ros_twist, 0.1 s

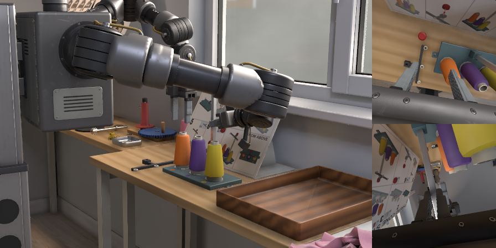R 544 16 169, -13 94 -31, -99 -14 0, 11. L 502 165 166, -1 0 -100, 13 -99 0, 62. Base. Camera -324 -1345 482, 48 86 -19, 87 -49 1

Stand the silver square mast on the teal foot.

right_twist: {linear: {x: -0.001, y: 0.000, z: -0.005}, angular: {x: -0.03, y: 0.02, z: 0.00}}
right_gripper: {position: 0.034}
left_twist: {linear: {x: 0.000, y: 0.000, z: 0.000}, angular: {x: 0.00, y: 0.00, z: 0.00}}
left_gripper: {position: 0.062}
cmd_vel: {linear: {x: 0.000, y: 0.000}, angular: {z: 0.00}}
